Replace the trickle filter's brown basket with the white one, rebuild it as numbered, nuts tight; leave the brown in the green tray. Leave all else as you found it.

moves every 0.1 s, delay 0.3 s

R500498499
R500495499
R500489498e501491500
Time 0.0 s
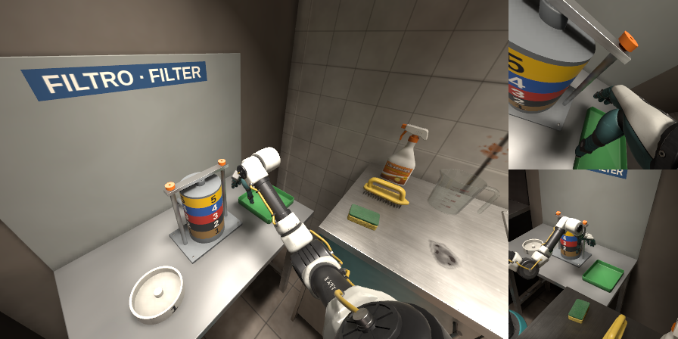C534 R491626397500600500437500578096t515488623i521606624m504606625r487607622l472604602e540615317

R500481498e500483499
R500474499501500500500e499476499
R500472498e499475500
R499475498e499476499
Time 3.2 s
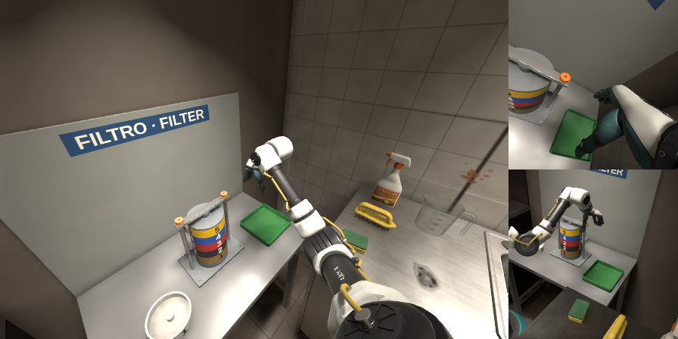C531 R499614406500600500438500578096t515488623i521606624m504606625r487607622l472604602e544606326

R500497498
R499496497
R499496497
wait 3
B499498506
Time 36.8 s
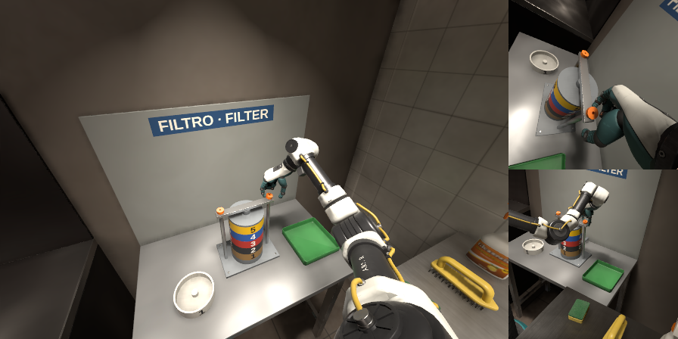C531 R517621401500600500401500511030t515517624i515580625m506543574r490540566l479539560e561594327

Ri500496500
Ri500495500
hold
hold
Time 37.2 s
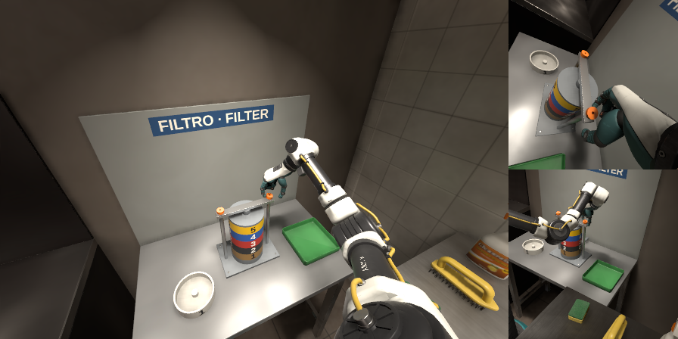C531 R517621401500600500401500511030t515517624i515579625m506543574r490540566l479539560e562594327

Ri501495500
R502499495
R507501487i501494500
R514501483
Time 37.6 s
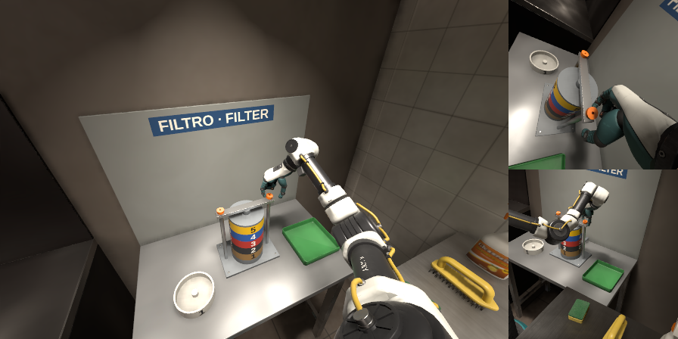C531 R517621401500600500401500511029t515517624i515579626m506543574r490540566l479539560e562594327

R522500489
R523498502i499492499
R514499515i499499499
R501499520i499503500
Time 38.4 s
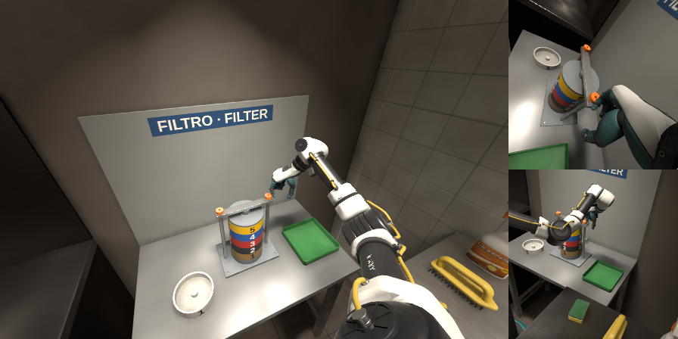C531 R524622403500600500401500511027t515517624i515573625m506543574r490540566l479539560e562592327

R498498474
R512497477
R521498488i501495500
R522499502i500494499
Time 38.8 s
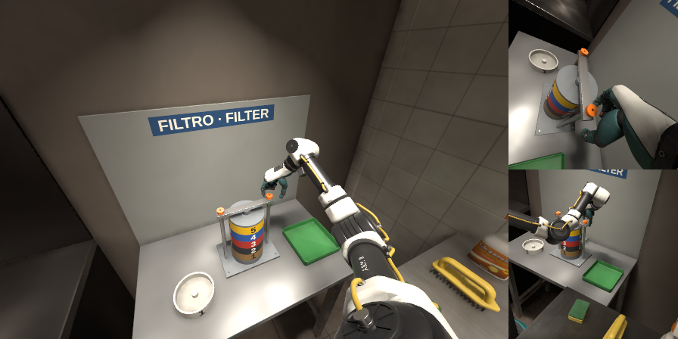C531 R519622399500600500401500511031t515517624i515583626m506543574r490540566l479539560e566594325

R514499516i500496499
R502499521
R486499517i500501500
R478498507
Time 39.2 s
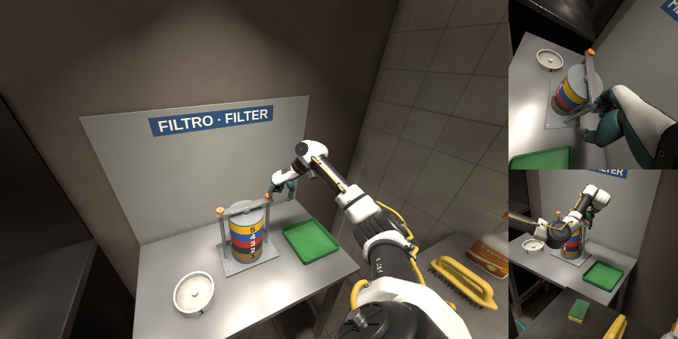C531 R526622400500600500401500511028t515516624i515576625m506543574r490540566l479539560e569590325

R477498493i499504501
R484498481i500505501
R498498474
R512498476
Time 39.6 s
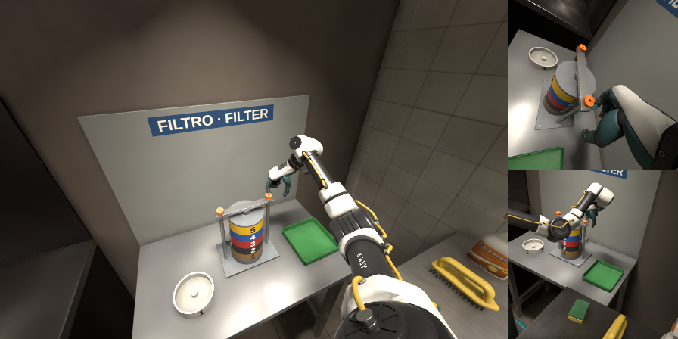C531 R520622403500600500401500511029t515517624i514578625m506543574r490540566l479539560e559593327

R521498488i501495500
R522498502i500494500
R514499516i499496499
R502499521
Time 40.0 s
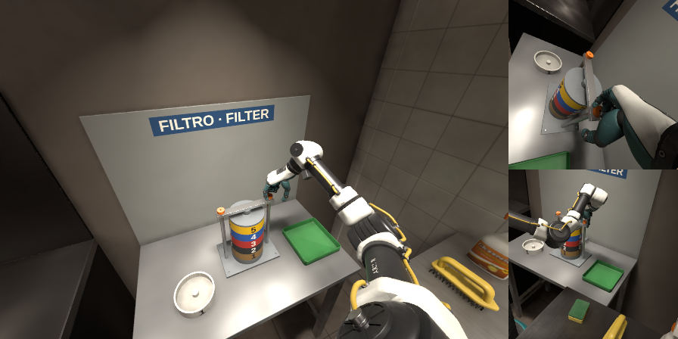C531 R522622397500600500401500511030t515517624i516580626m506543574r490540566l479539560e572591324

R486499516i499500500
R478498507i500501500
R478498493
R484498481i501503500
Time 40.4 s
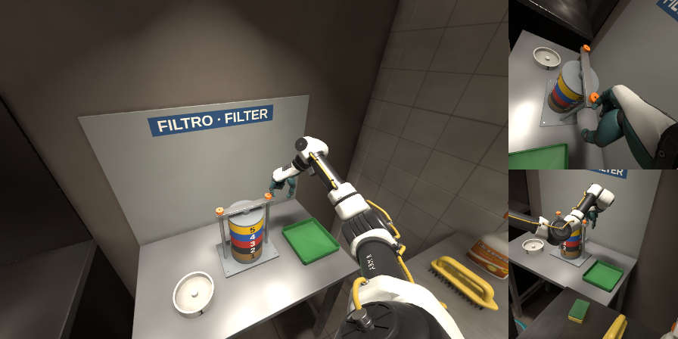C531 R524622403500600500401500511027t515516624i515574625m506543574r490540566l479539560e562592327

R498499474i502500500
R512498477
R521498488i501495500
R522499502i500495500
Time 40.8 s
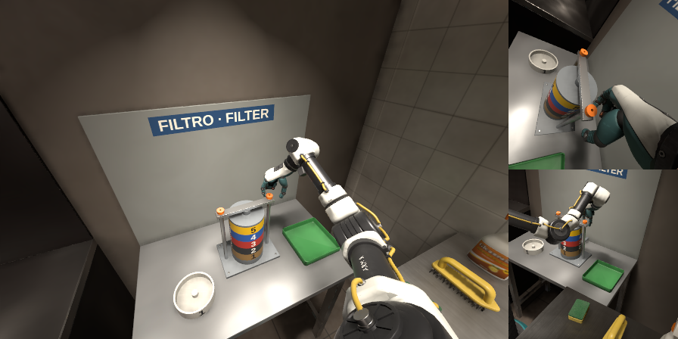C531 R519622399500600500401500511031t515517624i515582625m506543574r490540566l479539560e566594325

R514499515
R502499520i499499500
R486499517i499500500
R478498507i499501500
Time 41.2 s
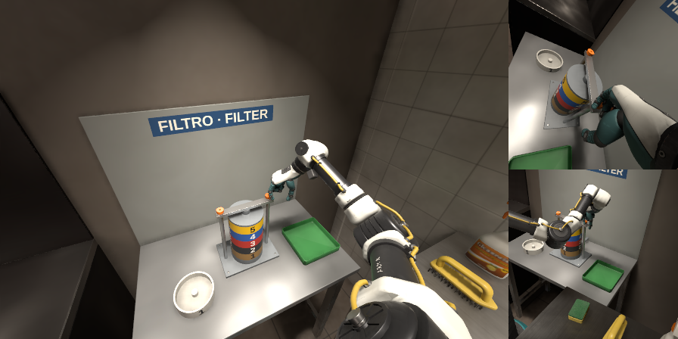C531 R526622400500600500401500511028t515516624i516577625m506543574r490540566l479539560e569590325

R478498493
R484498481i500504501
R498498474
R512498476i502498500
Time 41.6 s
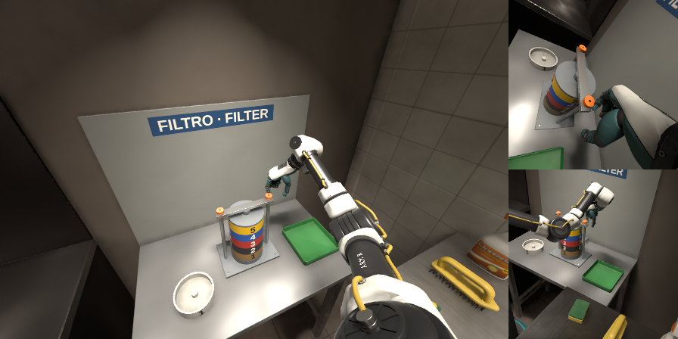C531 R520621403500600500401500511029t515517624i514578625m506543574r490540566l479539560e560593327

R521498488i501495500
R522499502i500494499
R514499515
R502499521
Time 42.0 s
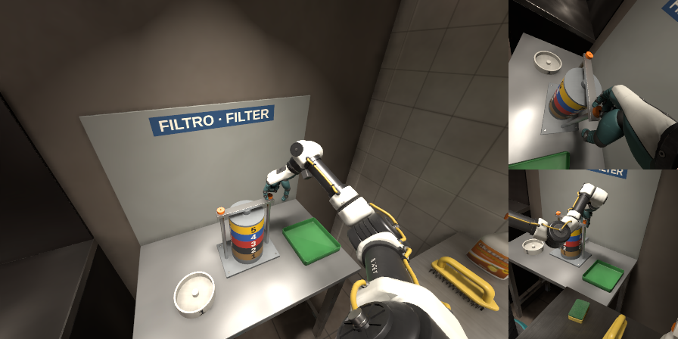C531 R522621397500600500401500511030t515517624i516579626m506543574r490540566l479539560e572590324

R486499517i500501500
R478498507
R478498493i500503501
R482498483i500504501
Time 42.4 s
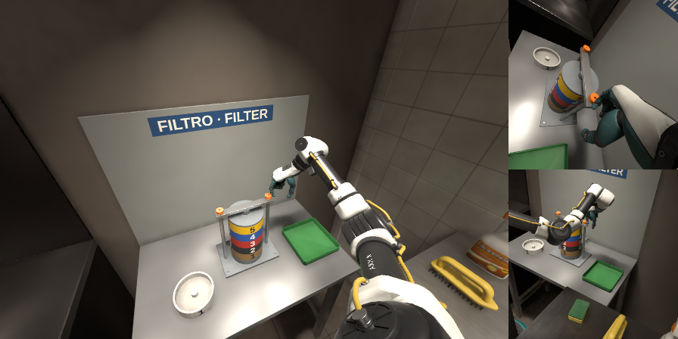C531 R524622403500600500401500511027t515516624i515574625m506543574r490540566l479539560e562592327

R491499485
hold
Ri500498500
R500499499
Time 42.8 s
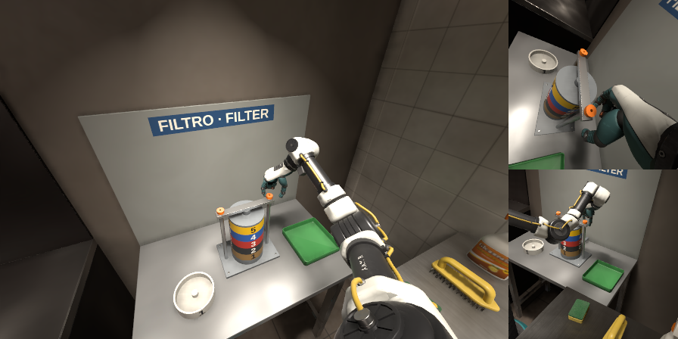C531 R517621401500600500401500511030t515517624i515580626m506543574r490540566l479539560e562594327

Ri501496500
hold
Ri501495499
hold
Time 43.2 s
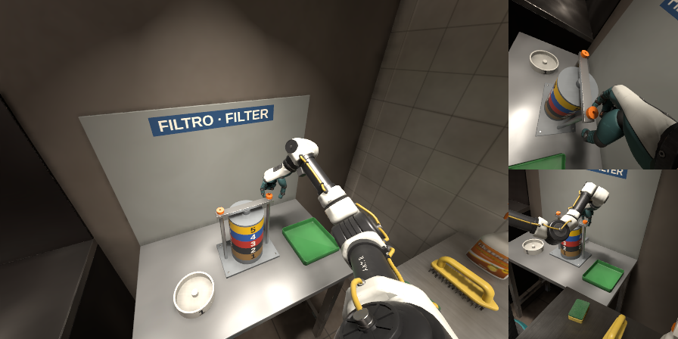C531 R517622401500600500401500511030t515517624i515580626m506543574r490540566l479539560e561594327

hold
Ri500495500
R501498498
R505498492
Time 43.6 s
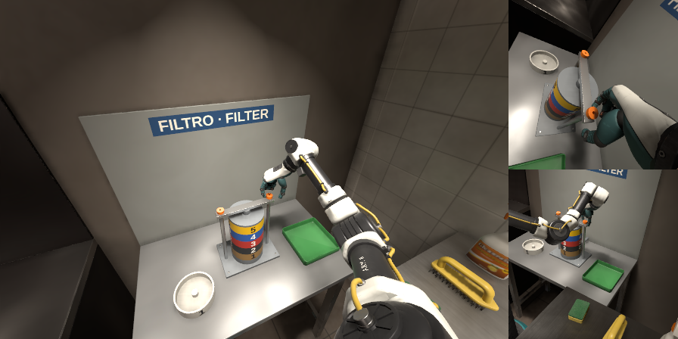C531 R517621401500600500401500511029t515517624i516579625m506543574r490540566l479539560e562594327

R511497483i500494500
R515497482
R516498489i500492499
R501499496
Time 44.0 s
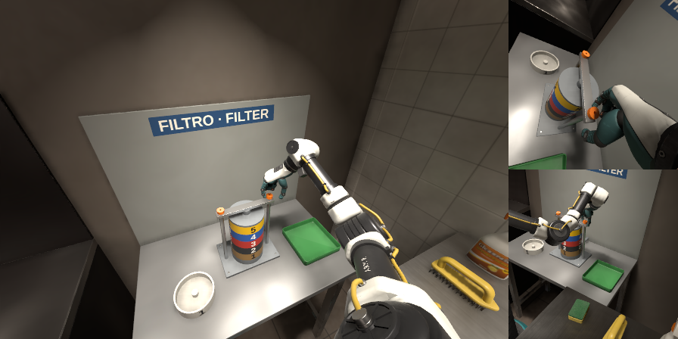C531 R519621398500600500401500511030t515517624i515580626m506543574r490540566l479539560e568593324

R481498499t500502500i499500500
R475499507i500502500
R482500517i500500501
R490501515500505500500t500503500i500497500
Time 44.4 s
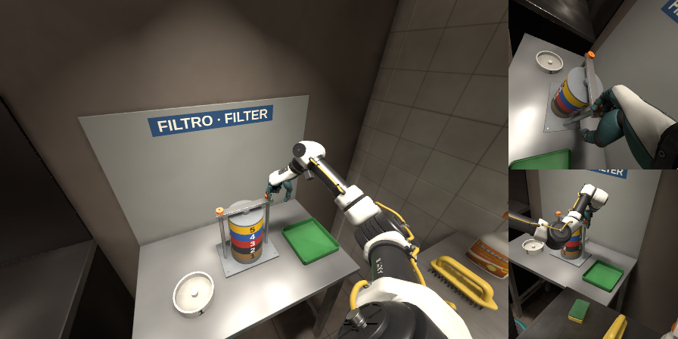C531 R519621396500600500401500511026t515517624i515573625m506543574r490540566l479539560e569592324

R495501507500513500500t500501500i500499500
R500499500501525499500t500502500
R501498497501536499500t500501500
R500498497501542500500
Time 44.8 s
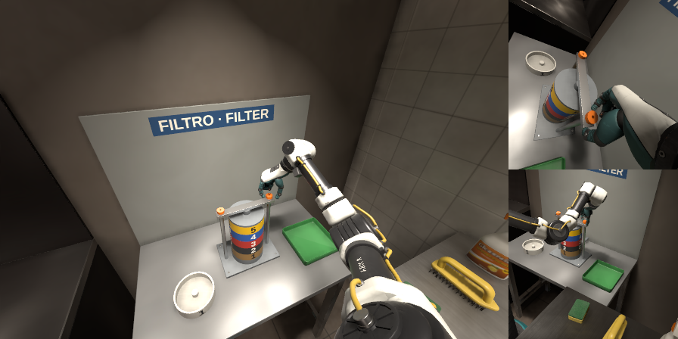C531 R514622401500600500402500520023t515520624i515572625m506543574r490540566l479539560e561596326

R498498498500543501500
R497498499500543501500
R497499499500543500500
R499499499500544500500
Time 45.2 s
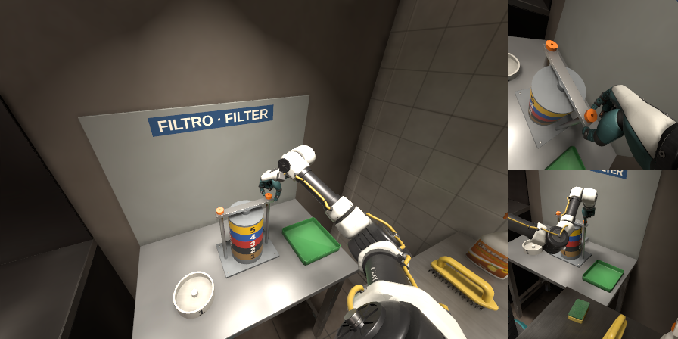C531 R514622401501600500429500570023t515520624i515573625m506543574r490540566l479539560e570598320

R499498500500544500500t500502500i500498500
R499498499500544499500t500504500i500496500l500500499
R499499498500543499500t500501500i500499500l500499500
R499499498500531499500t500511500i500489500
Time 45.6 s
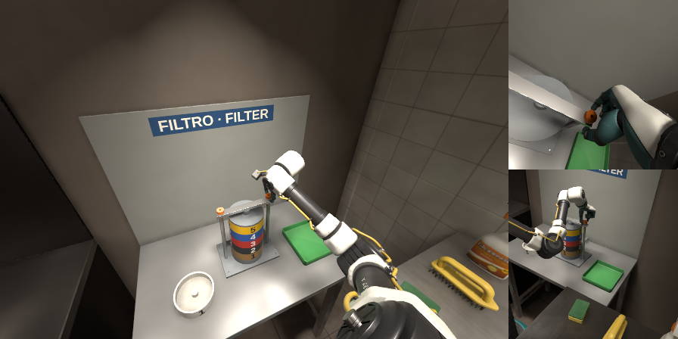C531 R514622401499600500484500599022t515521624i515573625m506543574r490540566l479539560e558610317

R499499499499514499500t500504499i500495499
Rt499500500i500498500
Rt500503499i500496499l500501500
Rt501511498i501488498m500500498r500501498l501501498
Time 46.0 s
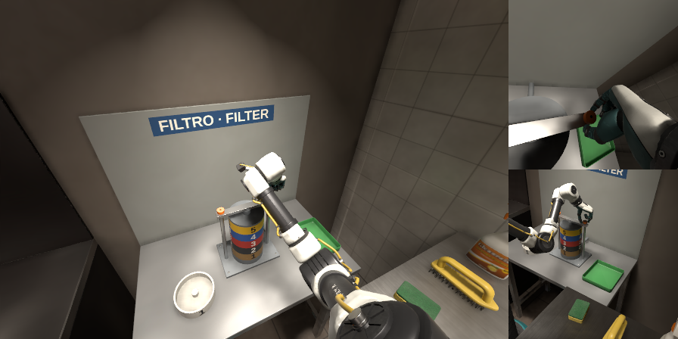C531 R515622401500600500528500596012t515528624i515566626m506543574r490540566l478539560e541616317

Rt502519495i503481494m500500497r500500497l501500497
Rt502519494i503481493m500500497r500500497l501500497
Rt502519494i503480493m500500497r500500497l501500497
Rt501519494m500500497r500500497
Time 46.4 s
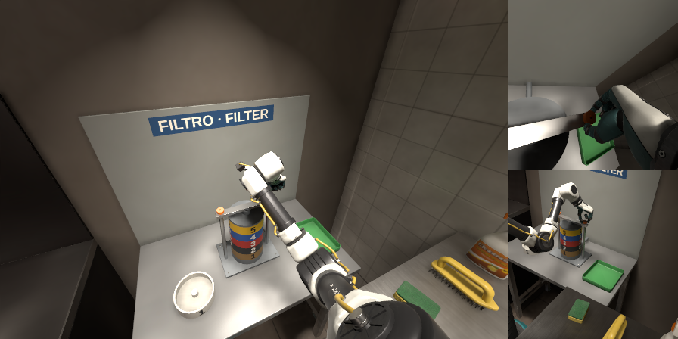C531 R514622401500600500528500596010t515528624i516564625m506543572r490540564l479539558e540616317

Rm500500497r500500497l500500498
Rm500500497r500500497l500500498
hold
R499498498t502519494m500500497r499501498l500501498
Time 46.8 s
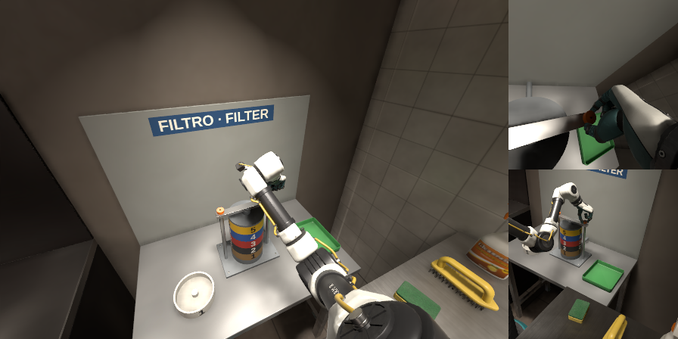C531 R514622401500600500528500596010t515529624i516564625m506544568r491540560l479539555e540616317

hold
Rt503519494m500500497r500501498l500501498
hold
R499498498500498500500
R499497498500493500500m500502499r499502499l500501499
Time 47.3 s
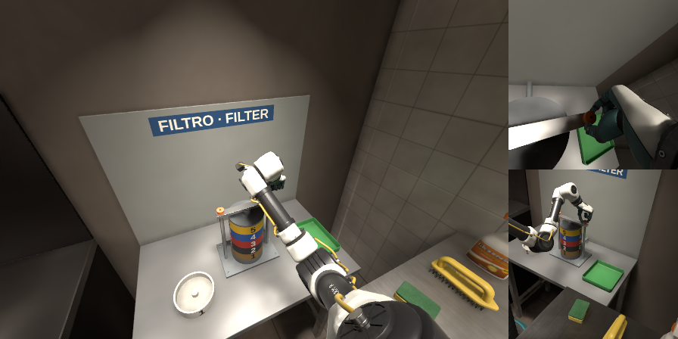C531 R514622401500600500528500596010t514529624i516564625m506544565r490541558l479540552e540617317

R499496498501487500500
R499496498501482500500
R499497499500476500500
R500497499500469500500
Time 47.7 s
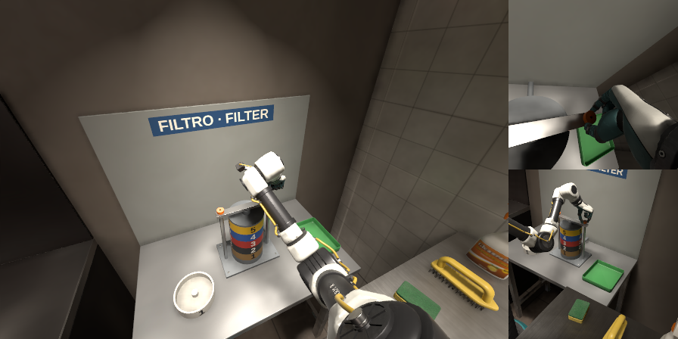C531 R514622401500600500521500598010t515529624i516564625m506545563r490542556l478541551e544616317

R500497498500464501500
R500498498500462501500
R499498498499460501500
R499498498499460500500
